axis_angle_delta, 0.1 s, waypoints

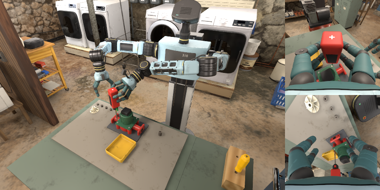R 481 -348 191, 13 17 -98, -78 62 0, 80, tips 19 -48 131, 19 48 131, -19 48 131, -19 -48 131. L 564 -212 259, 77 -45 -45, -50 -87 0, 35, tips 19 24 130, 19 -26 131, -19 -27 131, -19 24 131. Base. Camera 1096 223 766, -71 -36 -60, -44 90 -2

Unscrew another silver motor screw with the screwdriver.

right position: -0.1 0.0 0.0; rotation: 1.00 -0.08 0.03 0.4; gripper: 7.9; thumb: 0.0 0.0 -0.1; index: 0.0 0.0 0.0; middle: 0.0 0.0 0.0; ring: 0.0 0.0 0.0
left position: 0.3 0.1 -0.4; rotation: 0.48 0.79 -0.39 0.2; gripper: 2.0; thumb: 0.0 -3.1 -1.5; index: 0.0 4.6 -2.8; middle: 0.0 4.6 -2.9; ring: 0.0 -4.4 -2.7
base: 0.0 0.0 0.0
